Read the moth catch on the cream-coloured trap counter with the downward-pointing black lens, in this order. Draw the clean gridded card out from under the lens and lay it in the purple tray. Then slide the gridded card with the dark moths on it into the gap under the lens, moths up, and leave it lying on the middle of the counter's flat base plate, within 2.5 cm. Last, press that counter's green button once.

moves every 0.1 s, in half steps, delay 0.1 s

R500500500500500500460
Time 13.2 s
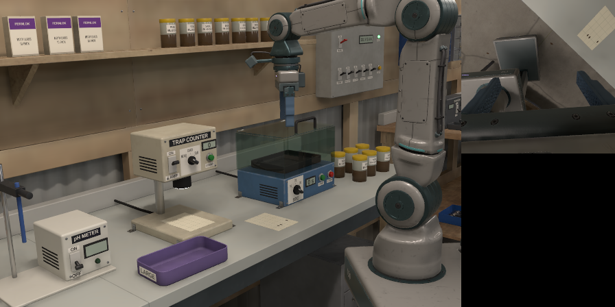C513 R532557583499600500499500600107e595496523

R492508505501504503500
R481520511503508507500
R464538519506514513500
R448552528507520519500
R441562533509526523500
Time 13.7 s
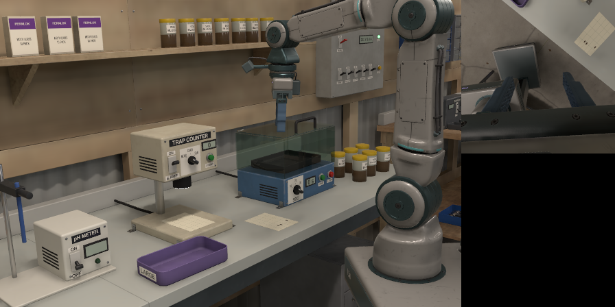C513 R525564587491599504509497600070e592495525

R437564535511528524500
R435564534511526524500
R434564536511526524500
R434566536510526525500
R434566536510526525500
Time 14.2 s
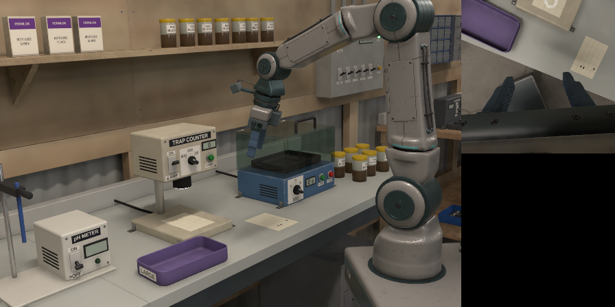C513 R507581596473595517534493594070e584496532

R436564537511528524500
R436564537511528524500
R436564537510526525500
R437564535510526525500
R436564537511526524500
